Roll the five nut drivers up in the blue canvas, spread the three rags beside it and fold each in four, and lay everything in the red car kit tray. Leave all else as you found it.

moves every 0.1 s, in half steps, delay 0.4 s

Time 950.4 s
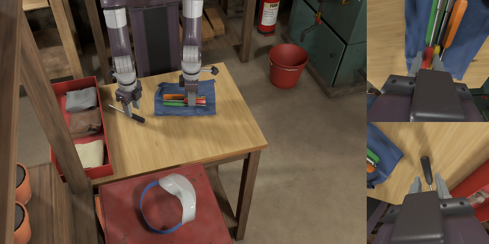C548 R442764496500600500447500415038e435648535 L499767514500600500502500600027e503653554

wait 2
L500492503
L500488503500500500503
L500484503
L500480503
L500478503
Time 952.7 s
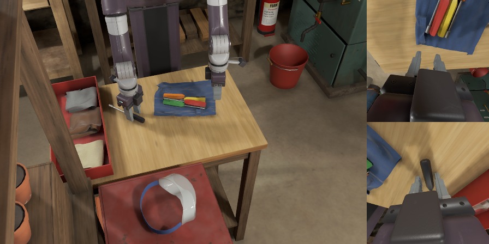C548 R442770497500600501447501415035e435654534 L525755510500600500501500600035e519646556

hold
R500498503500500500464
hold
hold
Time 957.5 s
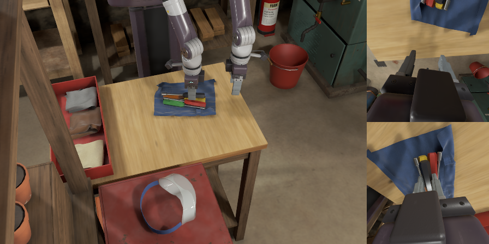C548 R500763516500600500490500401021e470653551 L540752515494600498501502600060e532641560

R494498500
hold
hold
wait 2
R499502502
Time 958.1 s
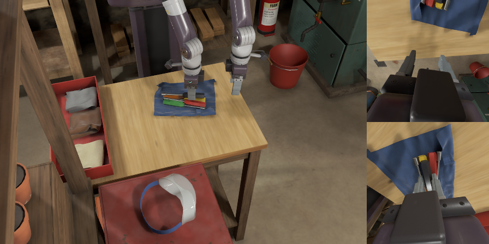C548 R499763516500600500490500401021e470653551 L540752515494600498501502600060e532641560

R499504502
R499506502
R499506502
R497508503
R499498502
hold
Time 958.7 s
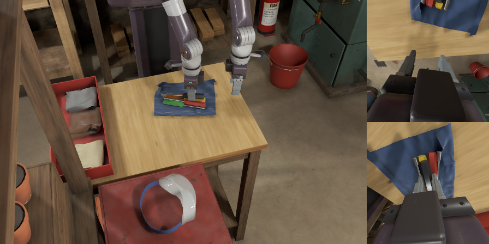C548 R499764516500600500490500401021e470654551 L540752515494600498501502600060e532641560

hold
hold
hold
hold
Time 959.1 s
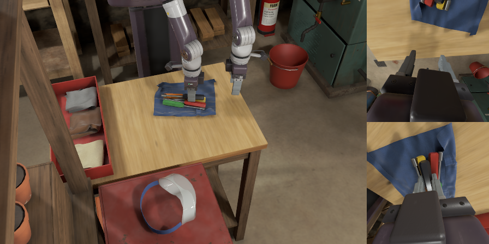C548 R499765516500600500490500401021e470655551 L540752516494600498501502600060e532641560

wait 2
R499500502
R500502500
hold
R499500502
R499502502
hold
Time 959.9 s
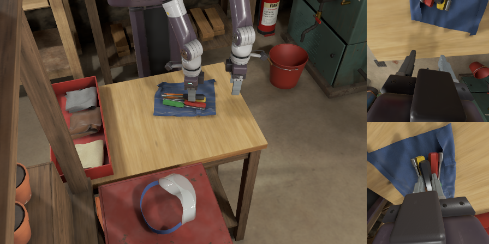C548 R499765516500600500490500401021e470655551 L540752515494600498501502600060e532641560

R497500500
R497500500
R499502502
hold
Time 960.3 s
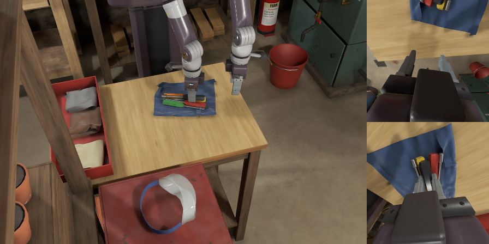C548 R500766516500600500490500401021e470656550 L540752515494600498501502600060e532641560

R499498502
hold
hold
hold
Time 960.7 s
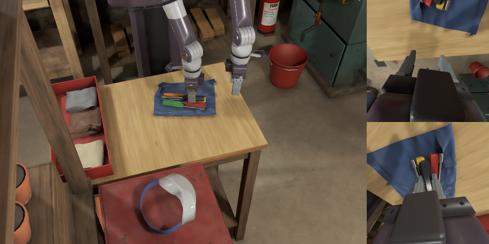C548 R500767515500600500490500401021e470656550 L540752515494600498501502600060e532641560

R497498503
hold
hold
hold
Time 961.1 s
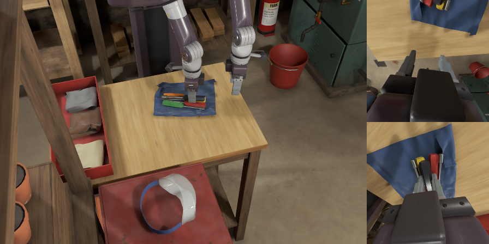C548 R500767515500600500490500401021e470656550 L540752515494600498501502600060e532641560

R499496502500500500510
R499496502500500500506
hold
hold
hold
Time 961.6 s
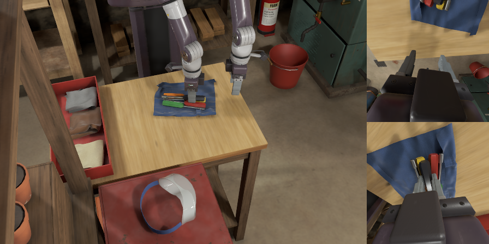C548 R500767515500600500490500401021e470656550 L540752515494600498501502600060e532641560

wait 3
R496492502
R496484502
R499478502
R499474502500500500503
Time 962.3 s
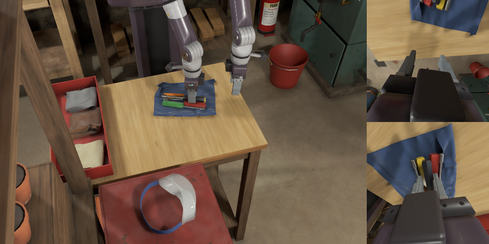C548 R500766515500600500490500401027e470656550 L540752515494600498501502600060e532641560

R499474502
R497474500 L497498500500500500497
R484478497500500500503 L493498499
R469478490500498500506 L487500497500502497500
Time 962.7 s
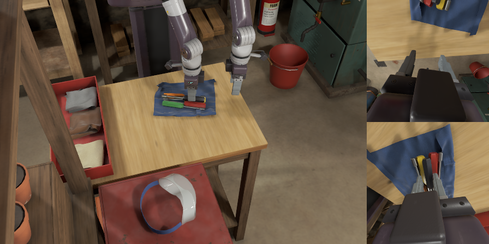C548 R500763515500600500490500401027e470654551 L540752515494600498501502600060e532641560

R450480484 L477502493
R434482479500496500504 L469504490501502496500
R430484478499496502500 L468504489
R432488479499496502503 L466504487501502496496
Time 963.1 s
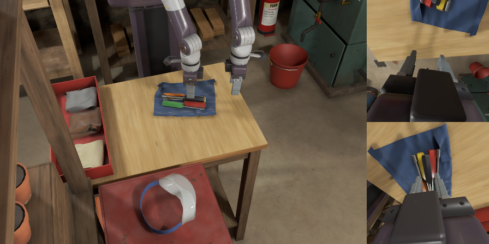C548 R498758515500600500490500400036e469649551 L540752515494600498501502600057e531641559

R435496484500496500500 L464506490
R438500487500496500503 L461508491500500497494
R442502488502496501500 L461506491500500497500
R445504488499496502503 L461506491501500496500
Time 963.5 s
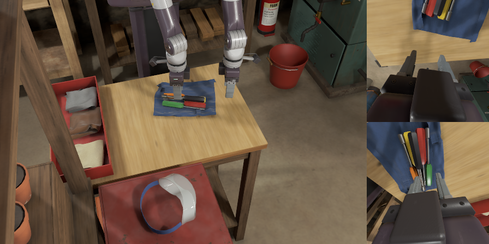C548 R484755510500600500493500400043e462644547 L534753512496600499503501600057e527643558

R452504491 L467506493
R465504494500498500500 L474504494500500497500
R483502499 L487500497
R494500500
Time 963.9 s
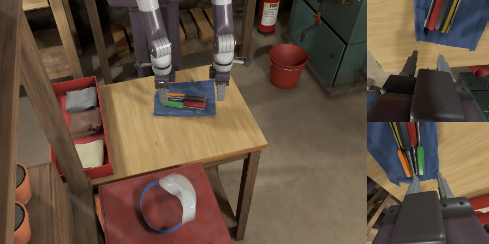C548 R471755506500600500496500400049e454642544 L526755510499600499503501600051e521645556

hold
hold
L500498503
hold
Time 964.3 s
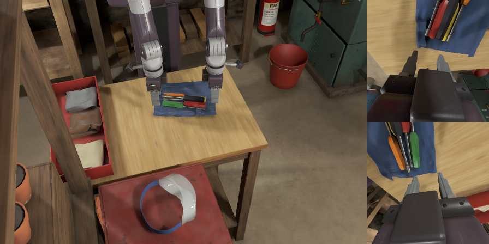C548 R465756505500600500497500400049e450642542 L521756508501600500503500600051e517647555

R500498503
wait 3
R498508496503502500495 L495508493503496500494
R496520492507502501489 L492520485507490501490
R495528488511504499500 L488528480510488501500
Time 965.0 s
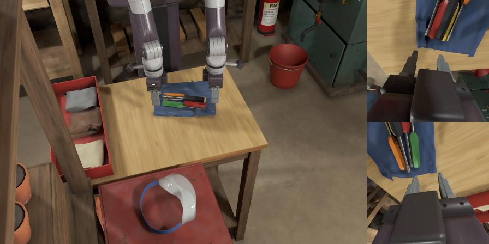C548 R465756505500600500497500400049e450642542 L521756509501600500503500600051e517647555

R494532485511504499494 L488532477510486501496
R493530489508502499500 L489530483510488501500
R495526493506502500500 L491528489507492501500
R498522499503502500500 L495522496
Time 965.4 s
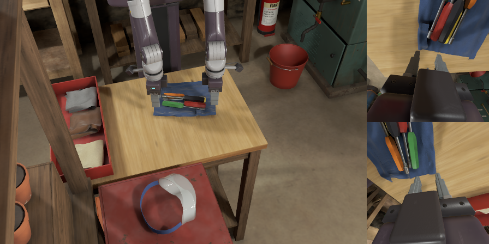C548 R465759504500600504496504400038e450645540 L520759506500600503498497600041e516652554

R499518502 L499518502
R499516502 L499516502
R500514500 L499516502
R500514500 L499514502
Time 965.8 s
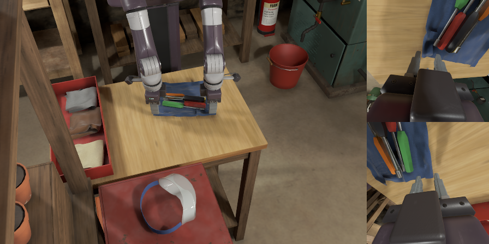C548 R464766501500599510494510401032e448654537 L518766502500599510491490599037e515666552

R500512503 L500512503
R500506503 L500508503
R500504503 L500504503
hold
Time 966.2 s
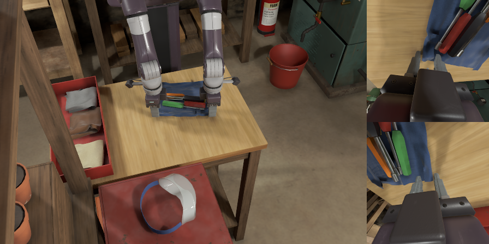C548 R464770501500599510494510401032e448659537 L518770502500599510491490599037e515672553

hold
hold
R499498502500500500496 L499498502500498500494
R498498499500500500492 L500498500500498500490
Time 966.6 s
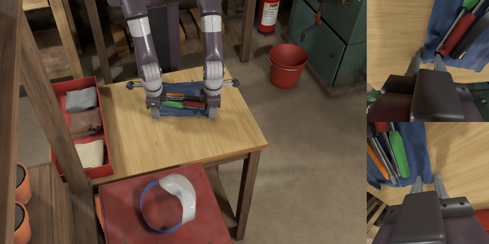C548 R464772501500599510494510401032e448661537 L518772502500600510491490599037e515674553

L500498500500500500500
R500498500500500500496 L500498500500500500496
R500498500
R498498499500500500496 L500498503500500500496
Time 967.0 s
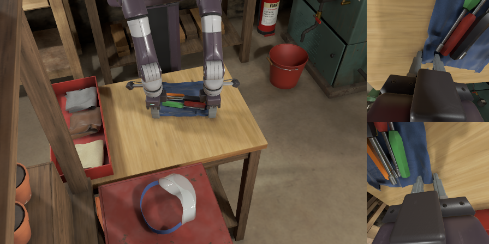C548 R464772501500599510494510401024e448661537 L518772502499600510490490599027e515675553

R498498499 L500498503
R500498500500500500496 L500498503500500500495
R500498500
R500498500
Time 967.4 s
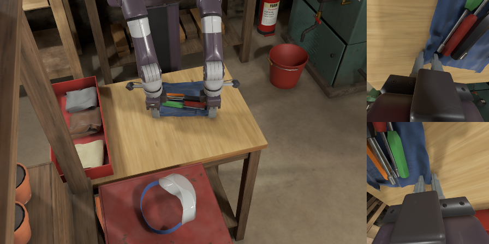C548 R464772500500599511494511401016e448661537 L518772501499599510490490599019e515676553

hold
hold
hold
hold
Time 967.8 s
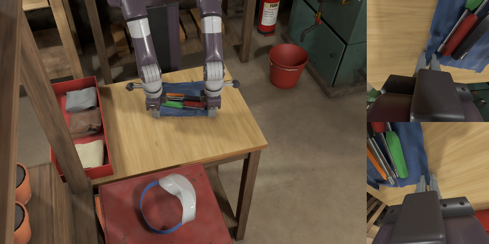C548 R464772500500599511494511401012e448662537 L518772501499599510490490599014e515676553

hold
L499496504
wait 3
R499498502498500499497 L500498503497500500496
R500498500497500500495 L502498504496500499493
L502498504494500498500
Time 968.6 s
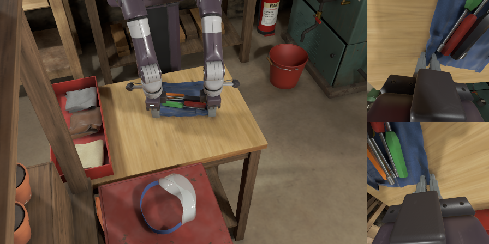C548 R464772500500599511494511401012e448662536 L518772501499599510490490599014e515676553

R500498500 L500496503494500500495
R497498500498500499500 L500498503494500500500
hold
hold
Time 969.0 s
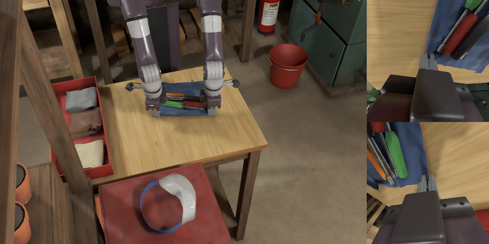C548 R464772499500600510494510401007e448662537 L518772501500600509490491599004e515674553

R502498501499500502500 L499496502
hold
hold
hold
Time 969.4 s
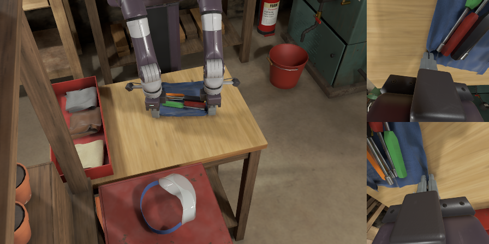C548 R464772499501600509494509401007e448661536 L518772501500600505490495599002e515671553

R497494503498500499500 L499494504497502500500
R498488506496500499500 L500490506496502499500
R499482507492500501500 L501486508494502498500
R499480507492500501500 L499484507493504499500
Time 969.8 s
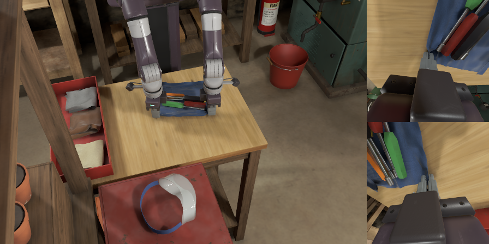C548 R464772499500600509494509401007e448662537 L518772501500600505490495599002e515671553

R498482509492500501500 L499482507493504499500
R499482510492500501500 L502482507493504499500
R500482513490500502500 L502484510492504501500
R498484514489500501500 L501486511490504499500
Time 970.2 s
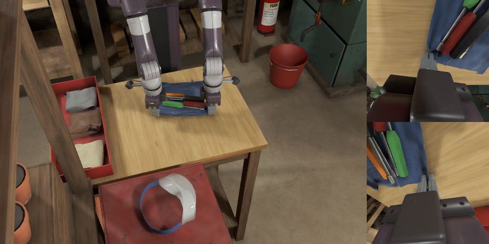C548 R464770500500600505494505400007e448658537 L518770502501600502491498600002e515667553

R499484517486500501500 L500486513487504500500
R499484520486500501500 L498484514487504500500
R499484520486500501500 L500484516487504500500
R500486518487500502500 L500488516490504499500
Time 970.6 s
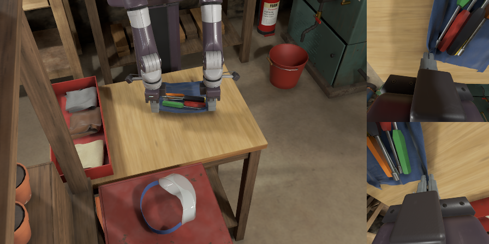C548 R464766501500600499494499400007e449651539 L519767503501600496495504600002e515659553

R501490517490500502500 L500490513490502499500
R501492514493500499500 L499492510493502499500
hold
hold
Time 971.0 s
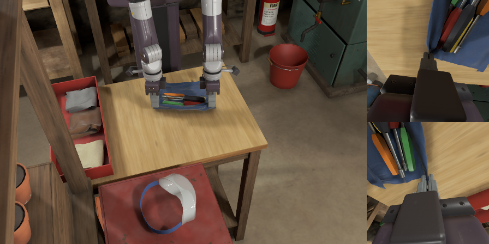C548 R463763505499599488494488401007e451645542 L518764506501599487498513599002e515652555

hold
hold
hold
hold
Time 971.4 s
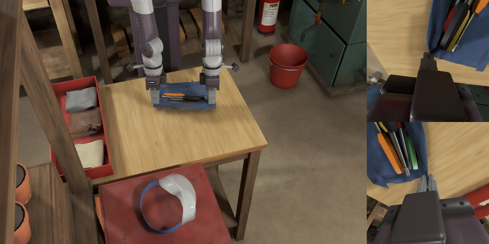C548 R464762507499598483494483402007e452642545 L518763508501598482499518598002e515648556

L500498500
hold
hold
hold
R498496506494500500500 L500496506494502500500
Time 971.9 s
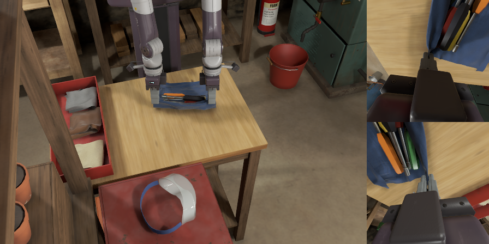C548 R464762507499599483494483402007e452643545 L518763508501598482499518598002e515648556

R498494509490500502500 L502494507489502501500
R498490512487500502500 L501492508486504501500
R497490516486500501500 L504490508486504501500
R497492516484498500500 L505490507484504500500
R496494517484500500500 L505492510484502500500
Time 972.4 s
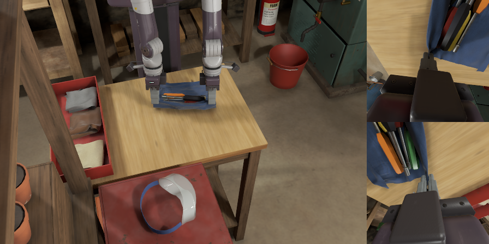C548 R463762507499598482494482402007e452642545 L519763508501598481500519598002e516648556

R494498519485500503500 L505496512483502499500
R496500520485500503500 L504496517482502500500
R495502522483500501500 L502500520484502500500
R496500520483500501500e486520548 L502500520484502500500e500520537
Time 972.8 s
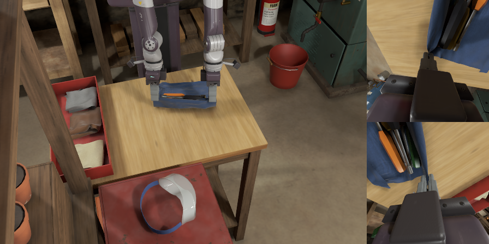C548 R463760510498596471494471404007e450643555 L519762509499596471502529596002e517646559

R494500516486500501500 L501500517487502500500
R495502512492500501500 L504500514489502501500
L502500510
R498500506 L500500506498500499500
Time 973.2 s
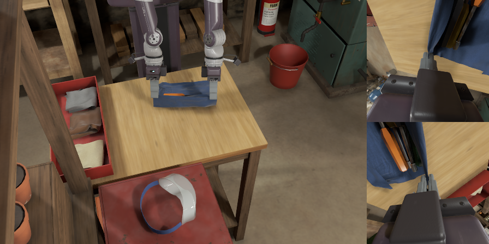C548 R463760513497591460494460409007e446648567 L520761511499591459503541591002e517651574

hold
hold
L500502506
hold
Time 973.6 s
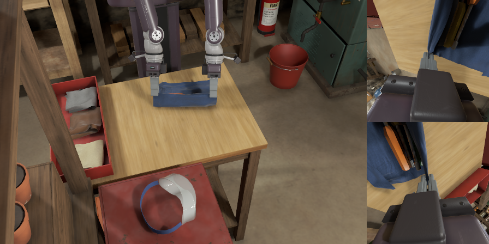C548 R463760515497588453495453412007e444650573 L520760513498588452504548588002e517654581

R495500509503500500500 L501502508503500500500
R497502513507500501500 L499502510507500501500
R497502516510502501500 L498502514511498499500
R500500516510502501500 L500502516511498499500
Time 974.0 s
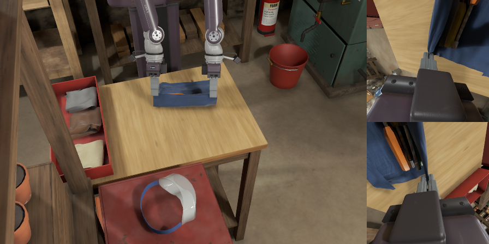C548 R463760515497588453495453412007e445650573 L520760513498588452505548588002e516654582

R499500517510500501500 L500502516511500499500
R499500517511500499500 L499502517511500499500
R500502516511500499500 L497502516511500499500
R500504516510500501500 L497504516511500499500
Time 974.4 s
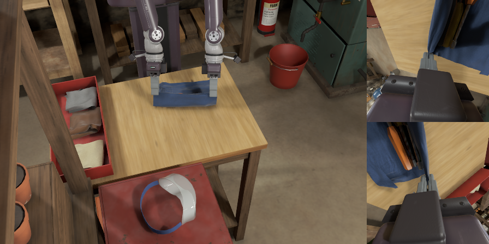C548 R463760517497590456494456410007e445649572 L520760514498590456504544590002e517652579

R500506513510500501500 L498506514511500499500
R500506513510500501500 L500508513508500499500
R500506513508500499500 L500506513507500501500
R499504510506500500500 L499504510506500500500
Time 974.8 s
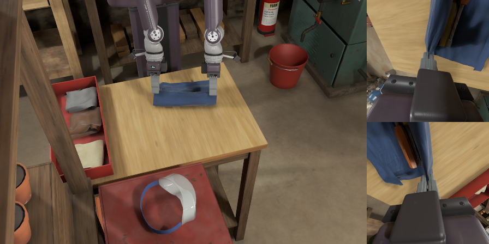C548 R464760520498593463494463407007e447646569 L520761516499593463504537593002e517647573

hold
hold
hold
hold
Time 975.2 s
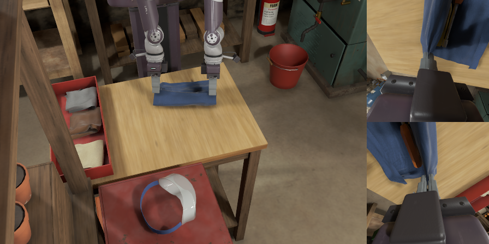C548 R464762522498595470494470405007e449644565 L520762518499595469504531595002e517645567

hold
hold
hold
hold
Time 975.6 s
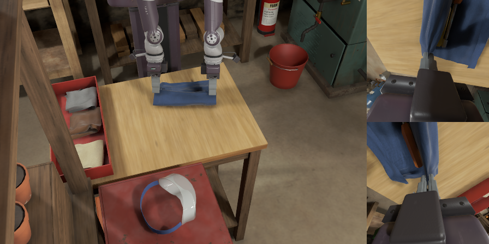C548 R464762522498596471494471405007e450644564 L520763519499595470504530595002e517645566

R499502507503500500500 L499502507503500500500
R499506510506500500500 L501504511506500500500
R500506513507500498500 L500506513506500500500
R500506513507500498505 L500506513506500500510
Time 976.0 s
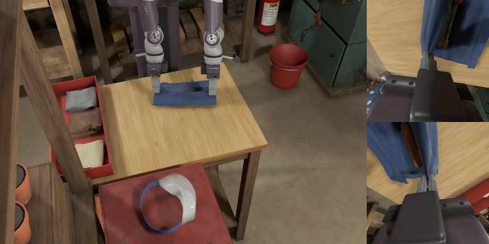C548 R464762522498596471494471405007e450644564 L520763519499595470504530595002e517645566

R499502510 L500502513506500500506
R499500510503500500504 L499498510503500500506
L499498507503500500500
R499498507502500501508 L499498507503500500507
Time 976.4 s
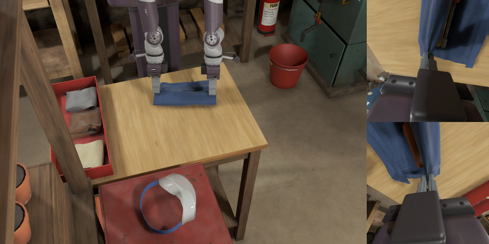C548 R464764524498597474494474404007e450644562 L520764520499596473504527596002e517645564

R500498506 L499500507
R499498507503500500500 L500498506
R498490506 L500490506503500500500
R496482505506500500504 L500482506506500500505
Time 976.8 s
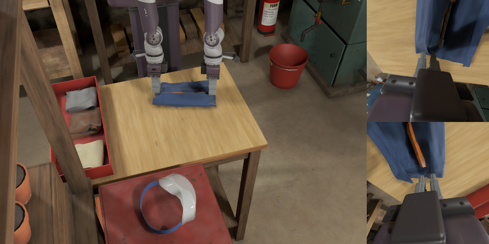C548 R464764526498597477494477403016e451644561 L520764522500597476504524597013e517644562

R496478505506500500500 L502480507506500500500
R496478505506500500500 L502480507506500500500
R496476505506500500500 L502478507507500501500
R495476503508500499500 L502478507508500499500
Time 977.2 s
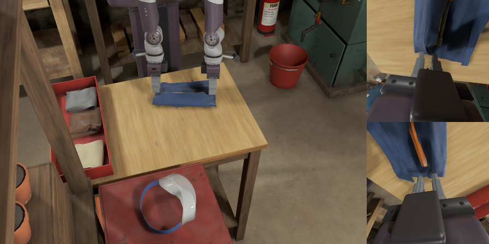C548 R464763526498598478494478403024e452642561 L520763523500597478504522597020e518643561

R496478502 L503478503507500498500e499488510
R496488505503500500503 L503486500507500498503e495496512
R498494506503500500500 L503488503
hold
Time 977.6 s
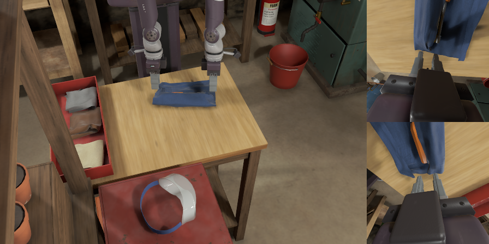C548 R463759527499598483494482402028e452636557 L520759524499598482504518598025e518637557

hold
hold
R499500502
hold
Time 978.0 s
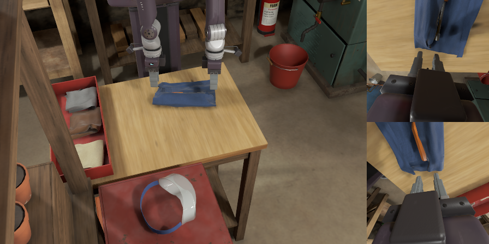C548 R463756527499599486494486401031e453632554 L521757524500599486505514599028e518635558

hold
R498496509503500500503 L501494511503498500504
R498492514507500501506 L502492523506496500508
R500490518510500501500 L503492531508494499500
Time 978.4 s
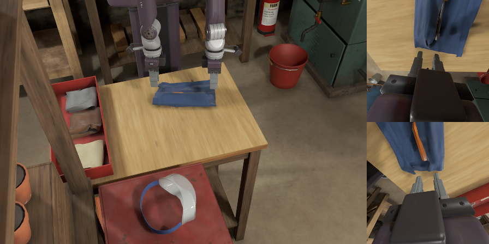C548 R463756527499599486494486401031e453632553 L521756524500599486505514599028e518635558

R499492523511500499503 L503492534511492499504
R496494526511500499500 L504492535511492499500
R498496524511500499503 L503494534510494501503
R501498524508500499500 L502498535507496501500
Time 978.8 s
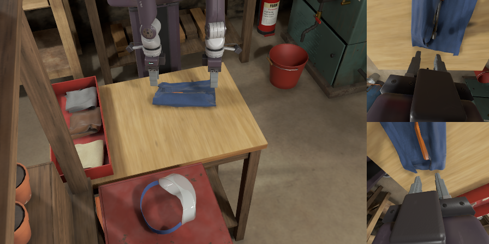C548 R463755529499599490494490401037e454631552 L521755527500599488503512599036e518634558

R505500522507500498504 L501500533504496501503
R505502522506500500500 L503502531504496501500
R503504521506500500503 L501504530504496501504
R503504518 L501504524503496500500
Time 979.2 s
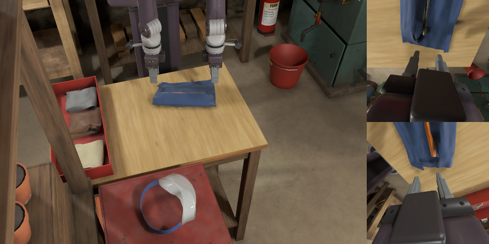C548 R463754534499600498494498400043e456629548 L522754534501600496498504600043e519632559

R502502513503500500500 L501504517
L499502510
hold
hold
